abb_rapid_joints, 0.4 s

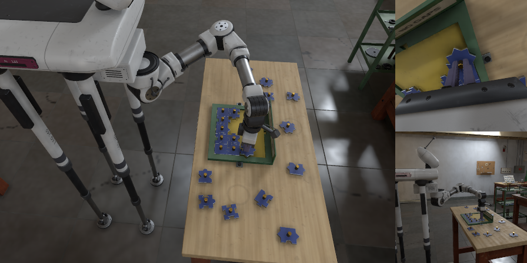R joints -44 104 90 120 78 83 -65, 640 -123 42, 0 0 -100, -19 -98 0, 11. Torso joints 583. Base. Camera 510 -759 916, -6 62 -78, 100 9 0
MoveAbsJ [-43.5,104.2,90.1,119.9,77.7,82.8,-64.8], vmax, fine, tool0;
g_MoveTo 11.0;
Set_torso [583.5];
Set_base [0.0,0.0,0.0];

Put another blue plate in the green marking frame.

MoveAbsJ [-43.5,103.6,91.3,120.3,78.9,82.0,-65.6], vmax, fine, tool0;
g_MoveTo 0.0;
Set_base [0.1,0.0,0.0];
